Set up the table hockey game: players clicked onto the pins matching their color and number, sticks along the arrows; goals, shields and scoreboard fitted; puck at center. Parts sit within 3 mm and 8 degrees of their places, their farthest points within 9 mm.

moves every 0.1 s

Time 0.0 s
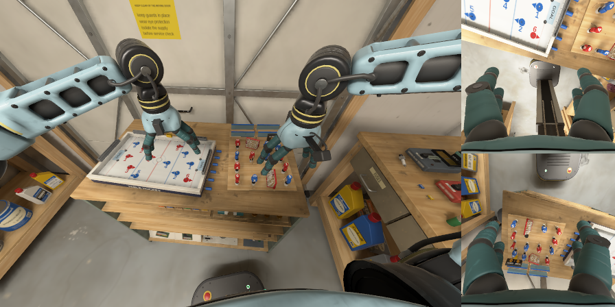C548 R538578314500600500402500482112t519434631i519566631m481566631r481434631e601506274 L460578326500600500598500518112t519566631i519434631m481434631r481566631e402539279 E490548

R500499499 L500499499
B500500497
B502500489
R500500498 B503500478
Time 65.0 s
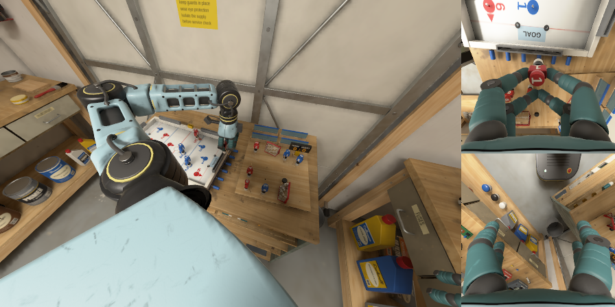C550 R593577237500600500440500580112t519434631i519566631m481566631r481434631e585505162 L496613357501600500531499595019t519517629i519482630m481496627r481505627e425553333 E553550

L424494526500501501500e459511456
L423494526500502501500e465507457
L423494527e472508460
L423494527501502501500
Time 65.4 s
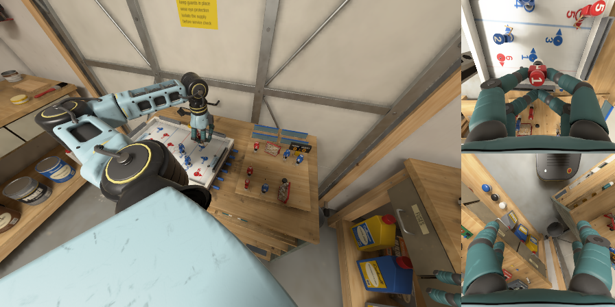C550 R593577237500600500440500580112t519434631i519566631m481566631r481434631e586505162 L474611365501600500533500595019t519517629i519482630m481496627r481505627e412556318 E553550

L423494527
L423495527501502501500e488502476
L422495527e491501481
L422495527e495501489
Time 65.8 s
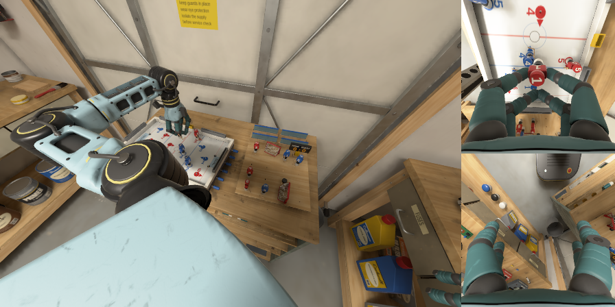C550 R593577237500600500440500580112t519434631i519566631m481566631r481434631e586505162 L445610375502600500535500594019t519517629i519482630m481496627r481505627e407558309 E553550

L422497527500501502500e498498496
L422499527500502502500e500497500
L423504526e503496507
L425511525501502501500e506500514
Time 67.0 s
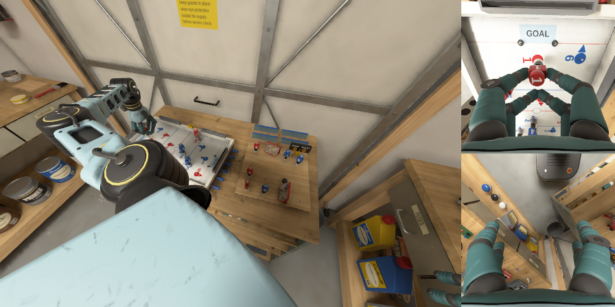C550 R593577236500600500440500580112t519434631i519566631m481566631r481434631e586505162 L400626391501600500537500593019t519517629i519482630m481496627r481505627e412559316 E553550

L500502498499502502500
L500505498498504502500
L501506498498505502500
L501505498
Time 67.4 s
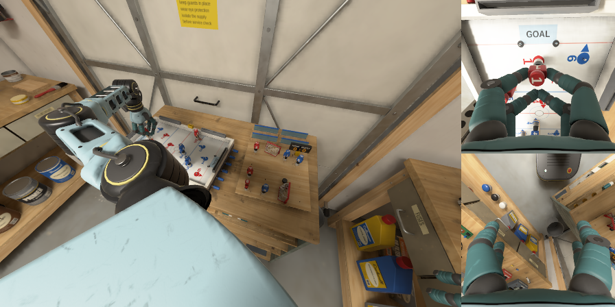C550 R593577237500600500440500580112t519434631i519566631m481566631r481434631e586505162 L400627391499600498540502591019t519517629i519482630m481496627r481505627e412559317 E553550

L501504498499502501500t500472485i500545467
L500504498
L500506499
L500508499
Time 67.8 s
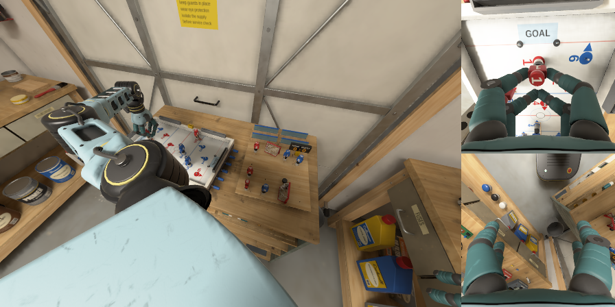C550 R593577237500600500440500580112t519434631i519566631m481566631r481434631e586505162 L400629391498600497542503591019t519517629i519482630m481496627r481505627e413559318 E553550

L500509499
L499510499
L500510499
L500512499e503507501
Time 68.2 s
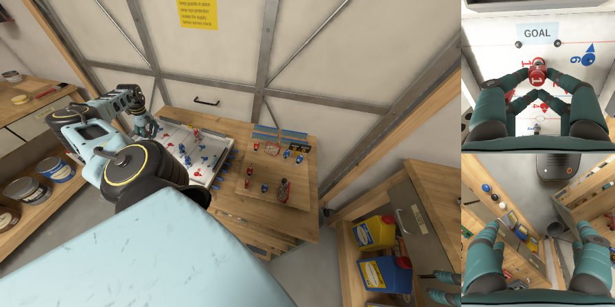C550 R593578237500600500440500580112t519434631i519566631m481566631r481434631e585505163 L400632392497600498542503591019t519517629i519482630m481496627r481505627e413560320 E553550

L499515499
L498518500t500470483i500544469
L498518499
L498517500
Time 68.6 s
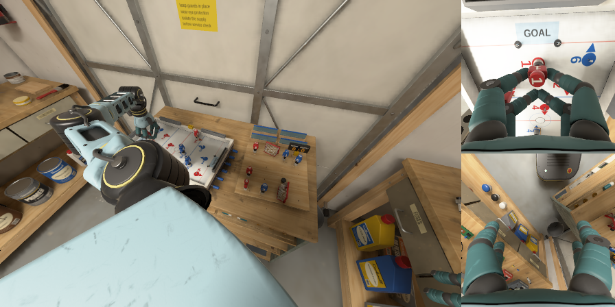C549 R593579237500600501440499580112t519434631i519566631m481566631r481434631e585505165 L400633393496600499542503591018t519517629i519482629m481496627r481505627e413561321 E553550

L498510500
L498504500
L498503500
L498503499
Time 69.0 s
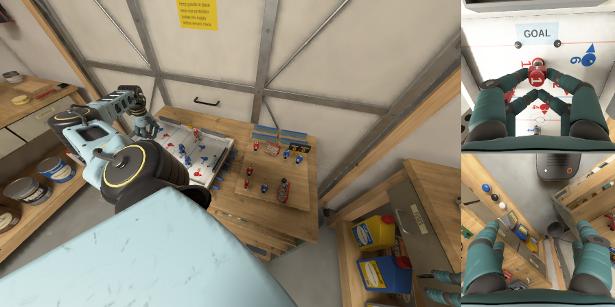C550 R593578237500600500440500580112t519434631i519566631m481566631r481434631e586505163 L400632391497600498542503591019t519516628i519482630m481496627r481505627e413561319 E553550

hold
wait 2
L499503499t500484494i500525489m500518489r500482489
L499501499t500501500i500501500m500499500r500499500
Lt500502500i500498500m500498500r500502500
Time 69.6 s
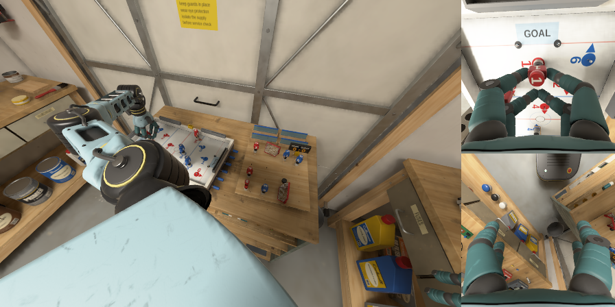C550 R593578237500600500440500580112t519434631i519566631m481566631r481434631e586505163 L400632391497600497542503591021t519518629i519480630m481494627r481506627e413561319 E553550

L500498499t500504500i500496500m500496500r500504500
L501490498
L506480497
L523472493501502500500t500499500m500496501r500505501
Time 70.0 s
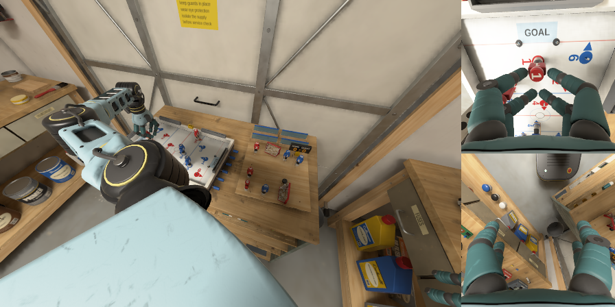C550 R593578237500600500440500580112t519434631i519566631m481566631r481434631e586505162 L401630390498600497542503591028t519521629i519477630m481491627r481509627e413560317 E553550

L542469489502503501500t500500501m500489502r500510502e488495481
L559474486503505501500t500502502i500500501m500488503r500512503e489498482
L569481484503506502500i500499501m500489503r500511503e493500488
L574488483503506501500t500503501m500493502e497499495
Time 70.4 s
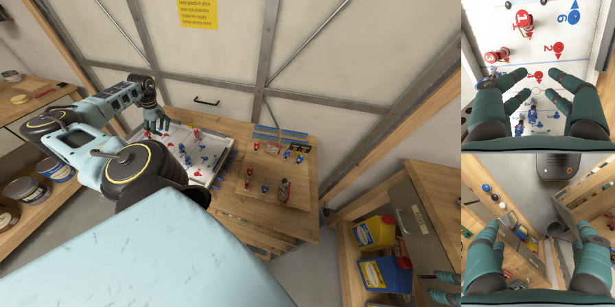C550 R593577237500600500440500580112t519434631i519566631m481566631r481434631e586505162 L421620387495600501547501588030t519523631i519476631m481480630r481521630e409558312 E553550

L577492483502506501500r500504501e501499502
L577495482502506501500m500497500e504498508
L578497482503506501500m500498500e508498515
L578498481503506501500r500501500e512497521
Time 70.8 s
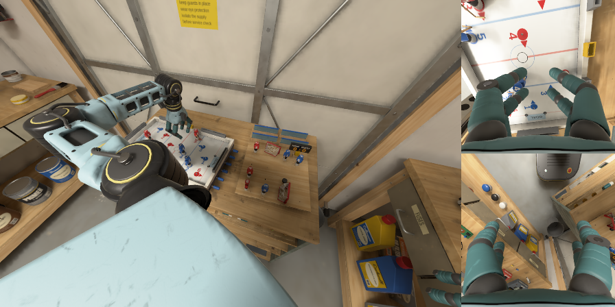C550 R593577237500600500440500580112t519434631i519566631m481566631r481434631e586505162 L443618382493600505552500585032t519524631i519476631m481477631r481523631e410557313 E553550

L578498481503506501500e517498527
L578498482502506502500
L578498482502507502500
L578499482502507502500
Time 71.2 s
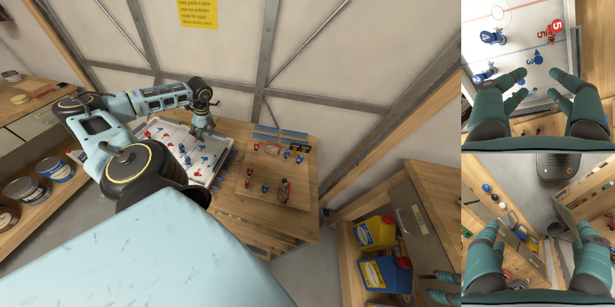C550 R593577237500600500440500580112t519434631i519566631m481566631r481434631e586505162 L470618377490599508558499581032t519524631i519476631m481476631r481524631e416556324 E553550

L577499481503506501500
L577499481503506501500
L577499481503506501500
L577499482502506502500
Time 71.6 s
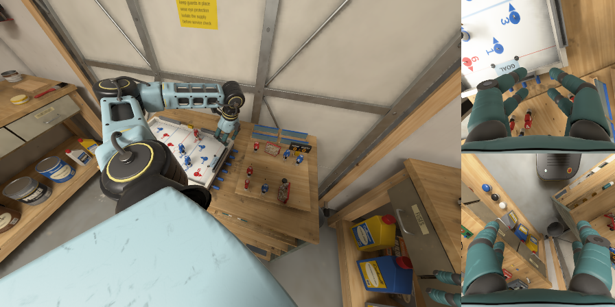C550 R593577237500600500440500580112t519434631i519566631m481566631r481434631e585505162 L499618371488598513565498576032t519524631i519476631m481476631r481524631e431552338 E553550

L577499482502506502500
Re500500499 L577499482503506502500e572490527
L577500482503506502500
L576500482503507502500
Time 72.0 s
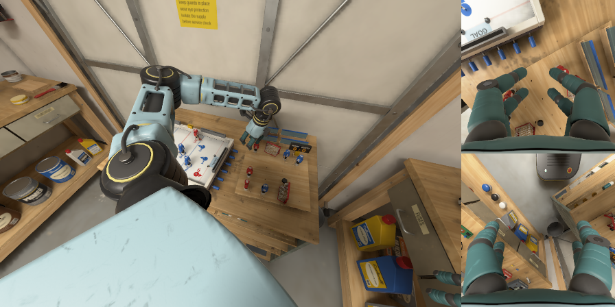C550 R593577236500600500440500580112t519434631i519566631m481566631r481434631e585505162 L525618365486598517570498571032t519524631i519476631m481476631r481524631e455549348 E553550

L576500482503506502500
L576501482503506502500
L577502483503506502500
L576504483503506502500
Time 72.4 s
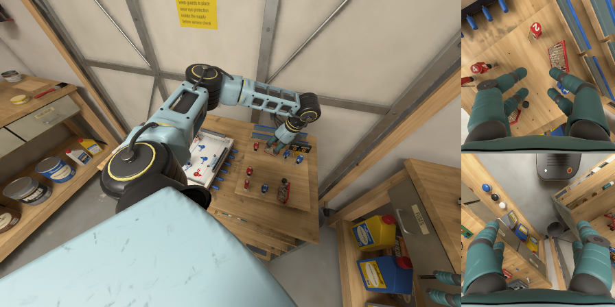C550 R593577236500600500440500580112t519434631i519566631m481566631r481434631e585505162 L551618360483596521575499566032t519524631i519476631m481476631r481524631e482549348 E553550

L576506483503506502500
L573512483503506502500
L567518485503506502500
L549522488502505501500
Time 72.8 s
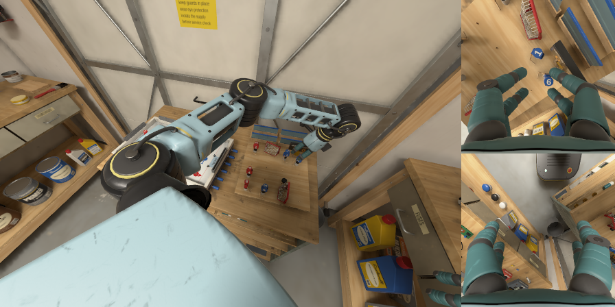C550 R593577236500600500440500580112t519434631i519566631m481566631r481434631e584505162 L576623355481595524579501561032t519524631i519476631m481476631r481524631e509553337 E553550

L530522492
L513516497
L504508500501501499500
hold
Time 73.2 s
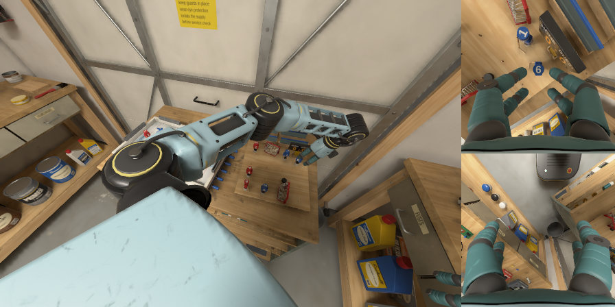C550 R592577236500600500440500580112t519434631i519566631m481566631r481434631e584505162 L581628354481595525580500560032t519524631i519476631m481476631r481524631e518558329 E553550

hold
hold
L498512501
L498523501500499499500
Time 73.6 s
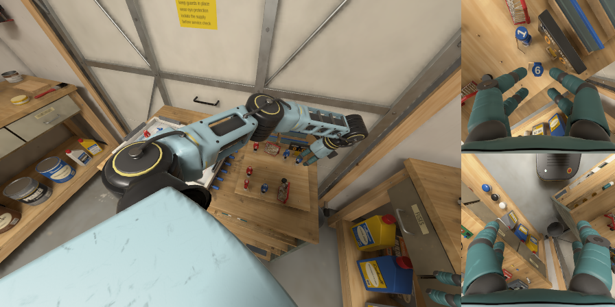C550 R593577236500600500440500580112t519434631i519566631m481566631r481434631e585505162 L582630354481595525581500559032t519524631i519476631m481476631r481524631e518558329 E553550

L498527501
L498521500
L498512500
hold
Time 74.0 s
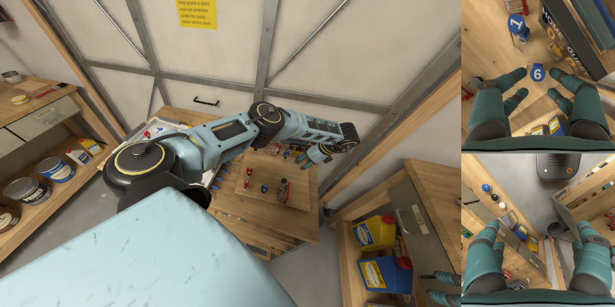C550 R593577236500600500440500580112t519434631i519566631m481566631r481434631e584505162 L581637354482595525580500560032t519524631i519476631m481476631r481524631e519562326 E553550

hold
hold
Lt500496500i500505500m500504500r500496500
hold
Lt500496500
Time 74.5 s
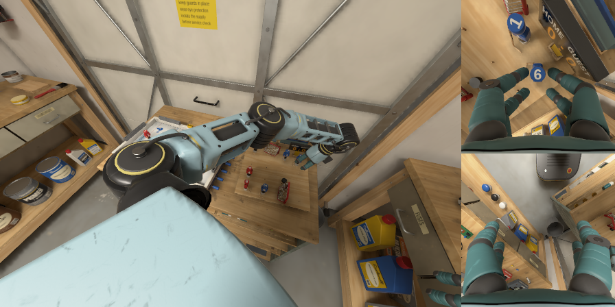C550 R593577236500600500440500580112t519434631i519566631m481566631r481434631e585505162 L581637354482595525580499560025t519521631i519480631m481479631r481521631e519563326 E553550

Lt500496500i500505500m500504500r500496500
Lt500496500i500505500m500504500r500496500
Lt500496500i500505500m500504500
Lt500496500i500505500m500504500r500496500
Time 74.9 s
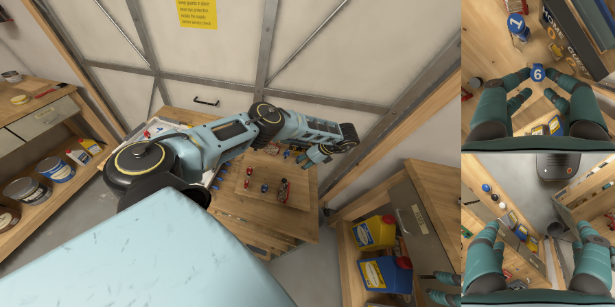C550 R593577236500600500440500580112t519434631i519566631m481566631r481434631e585505162 L581637354482595525580499560016t519516631i519485631m481483631r481517631e519563326 E553550

Lt500496500i500505500m500504500r500496500
Lt500496500i500505500m500504500
Lt500501500i500499500m500504500r500496500
Lt500501500i500499500m500504501r500496501
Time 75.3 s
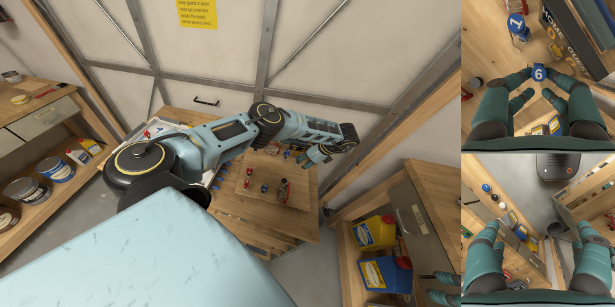C550 R593577236500600500440500580112t519434631i519566631m481566631r481434631e585505162 L581637354482595525580499560013t519515631i519486632m481487631r481513631e519563327 E553550

Lm500504501
Lm500504500r500496500
Lm500505500r500495500
Lm500506500r500494500
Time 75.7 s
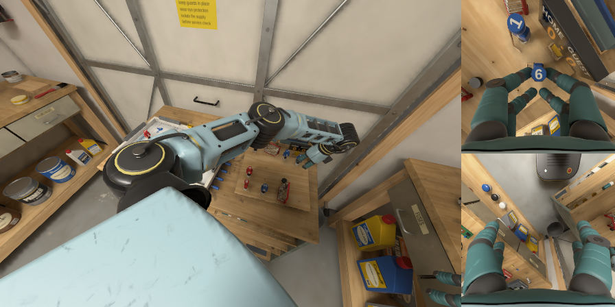C550 R593577236500600500440500580112t519434631i519566631m481566631r481434631e585505162 L581637354482595525580499560014t519515631i519486631m481492631r481508631e519563326 E553550

Lr500495500
Lt500488495i500519492m500517491r500484491
Lt500495500i500506499m500503499r500497499
Lt500497499i500506498m500507497r500493497
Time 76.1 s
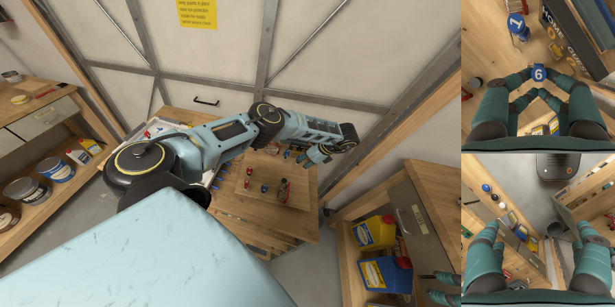C550 R593577236500600500440500580112t519434631i519566631m481566631r481434631e585505162 L581637354482595525580499560010t519514631i519487631m481494631r481507631e519563326 E553550

Lt500486494i500523488m500524486r500476486
Lt500474485i500538473m500538470r500462470
Lt500471481i500543465m500542461r500458462
L499498499i500542466
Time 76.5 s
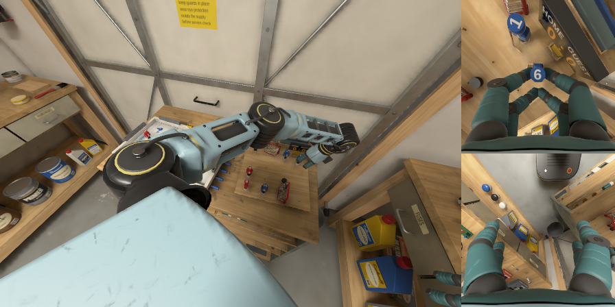C550 R593577236500600500440500580112t519434631i519566631m481566631r481434631e585505162 L581637354482595525580499560007t519511630i519489631m481496631r481505631e519563326 E553550

L499491499m500542461r500458462
L498482499t500473483i500542465
L496472500
L492464502500501500500
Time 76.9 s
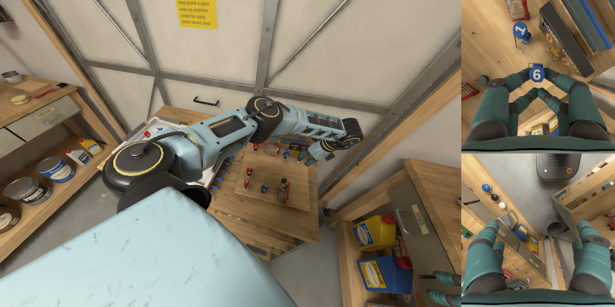C550 R592577236500600500440500580112t519434631i519566631m481566631r481434631e584505162 L581633354482595525580499560007t519511629i519488631m481496631r481505631e518560328 E553550

L480455506500503500500
Re501500501 L464449511499506500500e460466535
L446453516499508500500
L433463520498510500500
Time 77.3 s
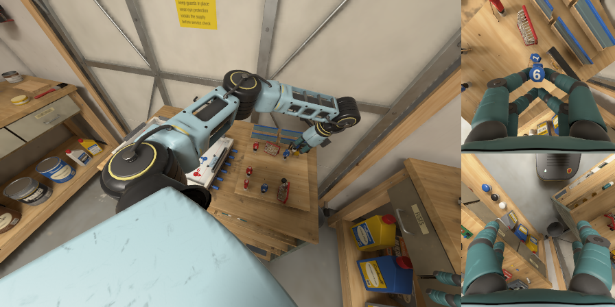C550 R592577236500600500440500580112t519434631i519566631m481566631r481434631e584505162 L572617357484595526583499555007t519511629i519488631m481496631r481505631e505549339 E553550

L424476522498511500500
L421485524498512501500
L420492524498513501500
L420496524498513501500
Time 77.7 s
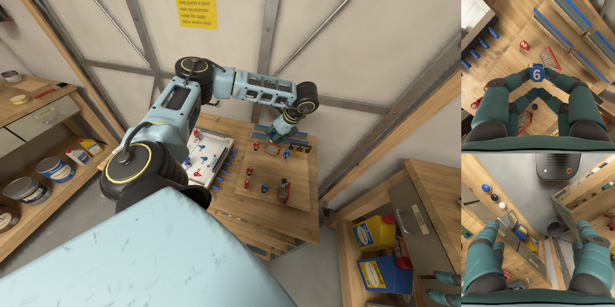C550 R593577236500600500440500580112t519434631i519566631m481566631r481434631e585505162 L543610366489596527591499541007t519511629i519488631m481496631r481505631e477545349 E553550

L419498524498513501500
L419499524499513501500
L419499523499513501500
L419500524500513500500
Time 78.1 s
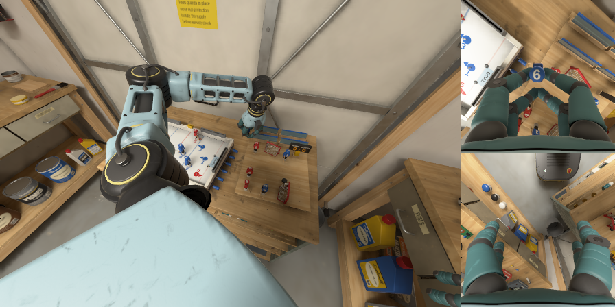C550 R593577236500600500440500580112t519434631i519566631m481566631r481434631e585505162 L520610373493596527596499528007t519511629i519488631m481496631r481505631e449548346 E553550

L420499524500513500500
L420500524500512501500
L420500523500512501500e445517458
L420500523500512501500e453518457
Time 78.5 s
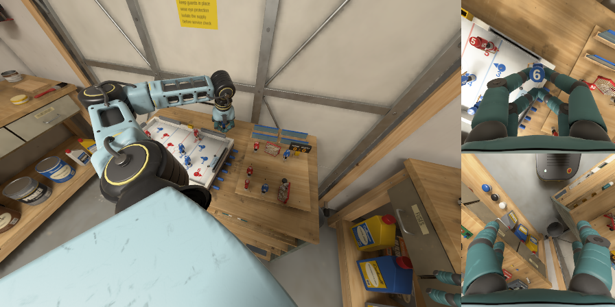C550 R593577236500600500440500580112t519434631i519566631m481566631r481434631e585505162 L490610383498596527599499512007t519511629i519488631m481496631r481505631e426554333 E553550

L420501523501513500500
L420501523501513500500
L420501523501513501500e474511463
L421501523501513501500e481509469
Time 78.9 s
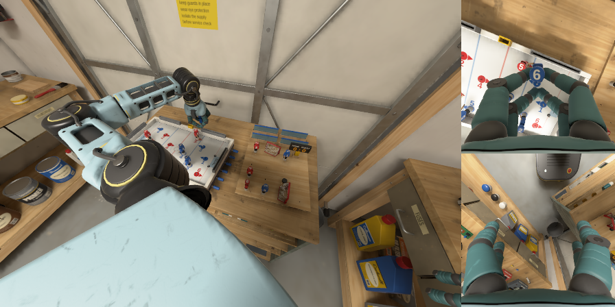C550 R593577237500600500440500580112t519434631i519566631m481566631r481434631e586505162 L463611391503596527600498496007t519511629i519488631m481496631r481505631e413559318 E553550

L421501523501513501500e486507475
L421501523502513501500t500474484i500543464e490506480
L421502523502513501500e494504487
L421504523502512500500e498502495
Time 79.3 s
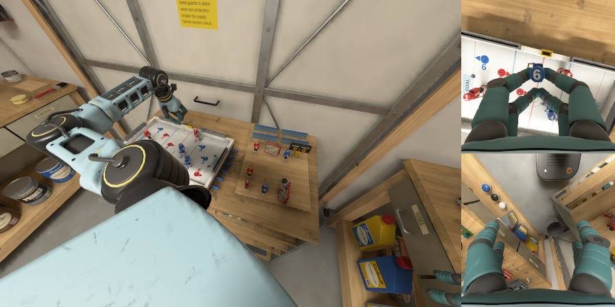C550 R593577237500600500440500580112t519434631i519566631m481566631r481434631e586505162 L439611398507596527598498483007t519511629i519489631m481496631r481505631e409561311 E553550

L421507523502512500500e502501503
L423512523503512501500e506501512
L428521522503512501500e512503520
L437530519502510501500e518504527
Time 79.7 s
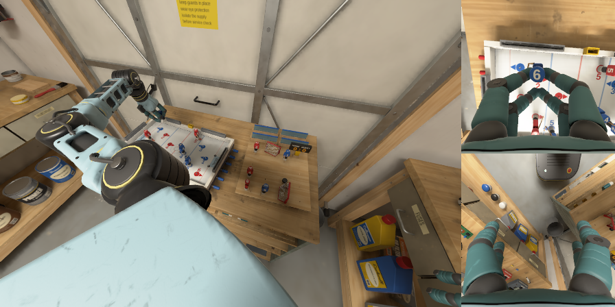C550 R593577237500600500440500580112t519434631i519566631m481566631r481434631e586505162 L410617407512595528594498467007t519511629i519489631m481496631r481505631e411562314 E553550

L456534513502507502500e517507525
L475532508502504502500e514506518
L490520503
hold
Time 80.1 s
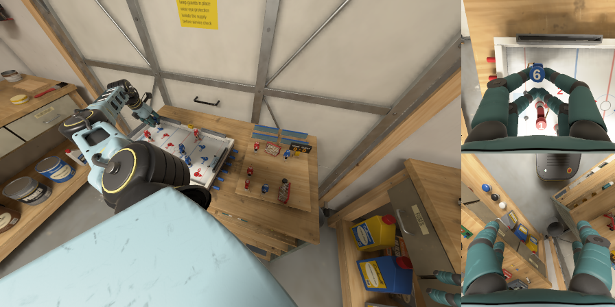C550 R593577236500600500440500580112t519434631i519566631m481566631r481434631e586505162 L401627409513595528593499462007t519511629i519489631m481496631r481505631e416564321 E553550

L500501499
hold
hold
hold
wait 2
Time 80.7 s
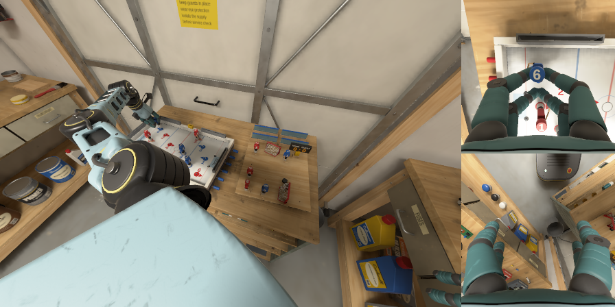C550 R593577236500600500440500580112t519434631i519566631m481566631r481434631e586505162 L401628410512595529593499462007t519511629i519489631m481496631r481505631e416564321 E553550

L501498498
L501498498
hold
hold
L500502498502499502500
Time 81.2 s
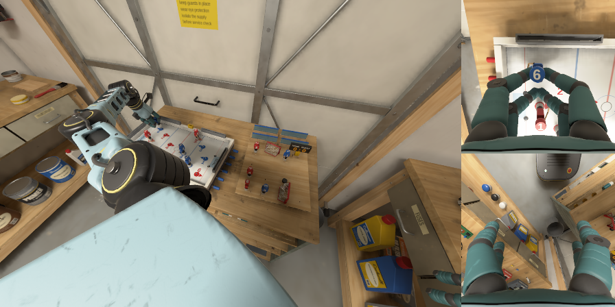C550 R593577237500600500440500580112t519434631i519566631m481566631r481434631e586505162 L401627409512595529593500462007t519511629i519489631m481496631r481505631e416564321 E553550

L501505497504497504500
L501505497504497504500
L501504497503498503500t499474485i501543463
L500503498502499502500
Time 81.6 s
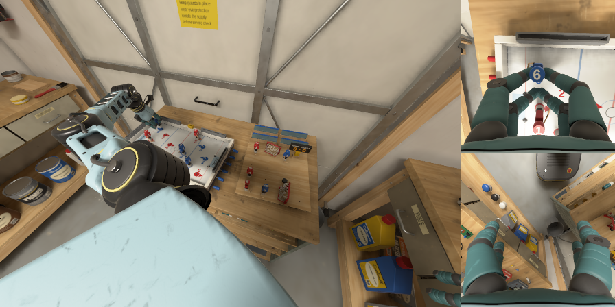C550 R593577236500600500440500580112t519434631i519566631m481566631r481434631e586505162 L401629409508594532594504465007t519511629i519489631m481496631r481505631e414565317 E553550

L500505499
L501506499
L501508499
L500509498
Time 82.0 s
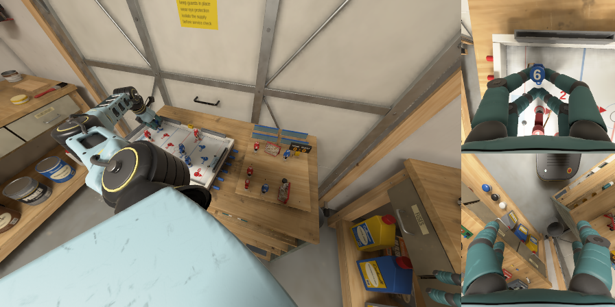C550 R593577237500600500440500580112t519434631i519566631m481566631r481434631e586505162 L401631409506594533594506465007t518511629i519489631m481496631r481505631e413566317 E553550

L500509498
L500510498
L500512498
L499515499
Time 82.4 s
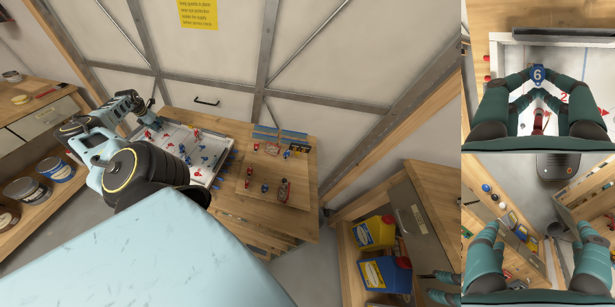C550 R593578237500600500440500580112t519434631i519566631m481566631r481434631e586505163 L401633410506594535594506466007t518511629i519489630m481496631r481505631e414566318 E553550

L499517499t500473483i500542466
L499518500
L499516499
L498509499
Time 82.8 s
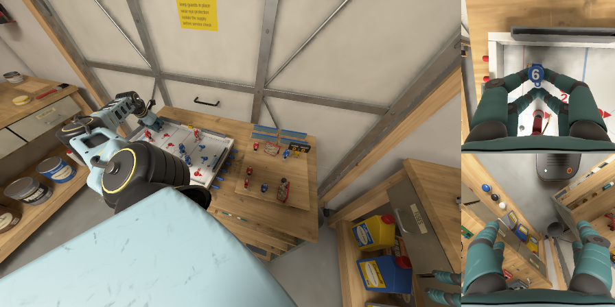C549 R593578237500600501440499580112t519434631i519566631m481566631r481434631e585505164 L401634411506593537594507466006t519510628i519487630m481496631r481505631e413567319 E553550

L498503499
L498502499
L499502499
hold
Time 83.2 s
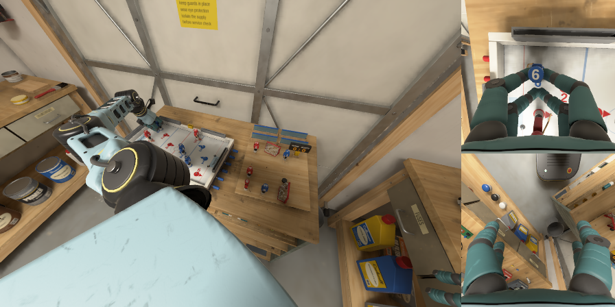C550 R593577237500600500440500580112t519434631i519566631m481566631r481434631e586505163 L401633410506594535594506466007t518510628i519487630m481496631r481505631e413566317 E553550

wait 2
L499502499t500480489i500535477m500534473r500466474
L499501498t500493497i500513494m500513493r500487493
L499500498t500501500i500499500m500499500r500501500
L499497498t500503500i500497500m500497500r500503500
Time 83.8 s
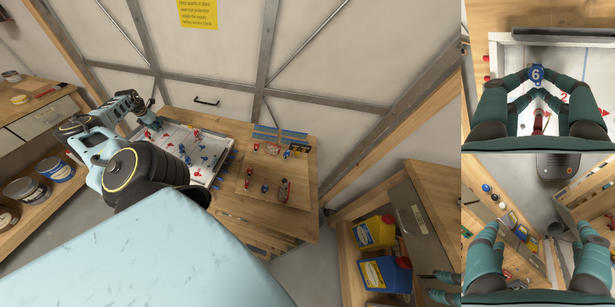C550 R593577237500600500440500580112t519434631i519566631m481566631r481434631e586505162 L401633409506594534594506466009t518511628i519486630m481494631r481506631e414566318 E553550

L499487498t500504500i500495500m500495500r500505500e498499498
L500475498t500511501i500491500m500485499r500514499e496496496
L505462495499500500500t500513502m500486500r500513500e493492492
L513457489498500500500t500510502i500497501
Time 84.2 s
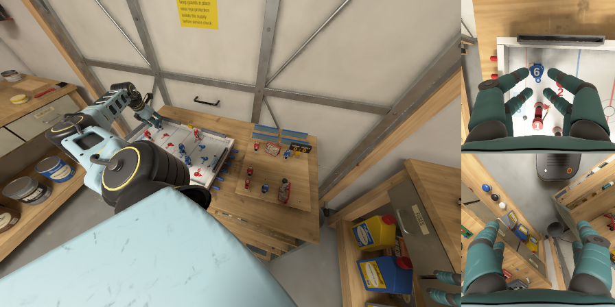C550 R593577236500600500440500580112t519434631i519566631m481566631r481434631e586505162 L402625408506594533594506465029t518523630i519478630m481482631r481518631e413564316 E553550

L529465477496499501500t500501501
L544478465493499501500t500497501e486492476
L556490456491499502500r500501500e487494474
L562497452489499502500e491496481
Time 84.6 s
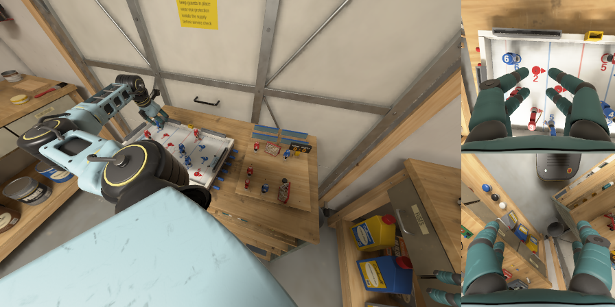C550 R593577237500600500440500580112t519434631i519566631m481566631r481434631e586505162 L417618397504596526594505466027t518522631i519479631m481478631r481521631e408561308 E553550

L564500450489499502500e493494485
L565501449488498501500e496495492
L565501449488498501500e498495497
L565501449488498501500e501496504
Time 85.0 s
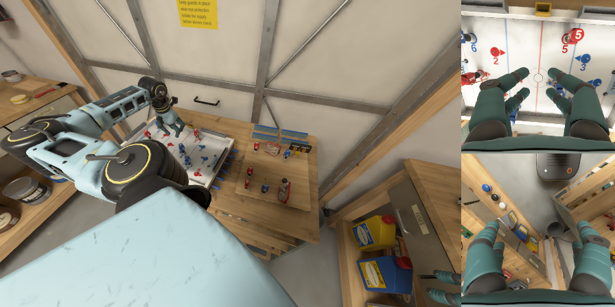C550 R593577237500600500440500580112t519434631i519566631m481566631r481434631e586505162 L439618381501599514595504468027t518522631i519479631m481478631r481521631e406559304 E553550

L565502449489499501500e504497510
L565502449488499501500e506496516
L565503448488499501500e509498521
L565503448488498502500e513498528
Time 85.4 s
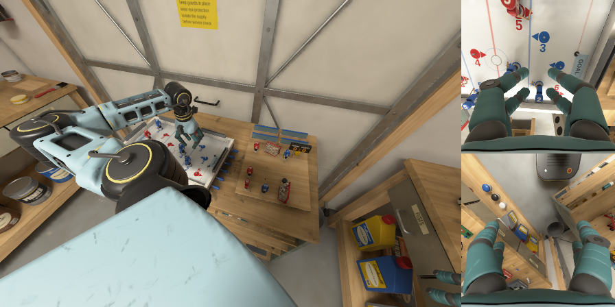C550 R593577237500600500440500580112t519434631i519566631m481566631r481434631e586505162 L461619364499600502595502469027t518522631i519479631m481478631r481521631e407558308 E553550

L565503449489498502500e518497534
L565504449489498502500e522495539
L564505449488499502500e529494544
L564505449488499502500e536494547
